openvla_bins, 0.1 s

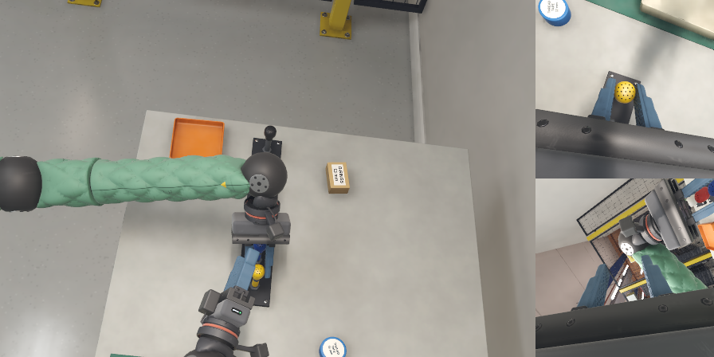R -37 143 1187, 31 -83 46, -37 34 86, 46. L -19 185 1367, -6 92 40, -99 -2 -10, 27. Camera 1350, 10 -52 -85

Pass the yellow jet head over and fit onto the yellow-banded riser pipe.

128 128 128 128 128 128 107 128 128 127 128 128 128 40
